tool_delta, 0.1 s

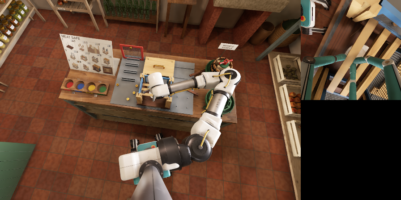R 27 950 405, 0 99 13, 14 -13 98, 14, tips 0 -19 199, 6 9 196, -5 9 196. Base. Camera 1070, 0 93 36, 100 0 0

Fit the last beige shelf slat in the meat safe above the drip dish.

R500500500500500500486t500508497i499495499m502494498 B500500500
